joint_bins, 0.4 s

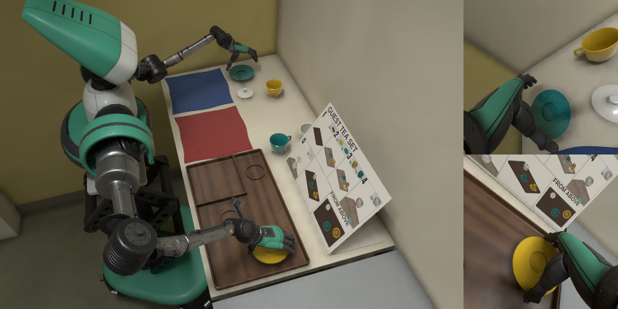R joints 30 96 -61 116 42 -26 54, 407 -412 34, 1 0 -100, 100 0 1, 96, tips 15 -21 118, 21 114 121, 4 110 123, -13 105 122, -28 103 103. L joints 33 39 3 68 36 -65 -7, 581 515 63, 0 0 -100, -98 -18 0, 96, tips 14 28 114, 21 -122 114, 4 -122 115, -13 -123 111, -29 -119 90. Torso joints 283. Base. Camera 191 -958 1142, 13 65 -75, 96 -26 -5

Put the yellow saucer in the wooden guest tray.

126 130 126 127 130 136 129 255 128 128 128 128 128 128 128 128 128 128 128 128 128 128 128 128 128 128 128 128 128 128 255 128 128 128 128 128 128 128 128 128 128 128 128 128 128 128 128 128 128 128
